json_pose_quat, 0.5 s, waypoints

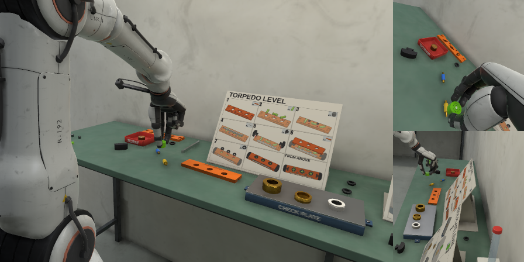R 488 372 905, 1 0 -100, 76 65 1, 24, tips 21 44 177, 33 89 178, 9 89 178, -14 61 79, -31 59 72. Base. Camera 13 -413 1205, 60 75 -28, 79 -62 5
{"arm": {"position": [0.488, 0.372, 0.905], "rotation": [0.004, 0.415, 0.910, 0.004], "gripper": 0.024, "thumb": [0.021, 0.044, 0.177], "index": [0.033, 0.089, 0.178], "middle": [0.009, 0.089, 0.178], "ring": [-0.014, 0.061, 0.079], "little": [-0.031, 0.059, 0.072]}, "base": [0.000, 0.000, 0.000]}

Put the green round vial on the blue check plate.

{"arm": {"position": [0.563, 0.188, 0.905], "rotation": [0.003, 0.424, 0.906, -0.004], "gripper": 0.009, "thumb": [0.021, 0.056, 0.174], "index": [0.032, 0.085, 0.177], "middle": [0.009, 0.083, 0.176], "little": [-0.030, 0.058, 0.072]}}
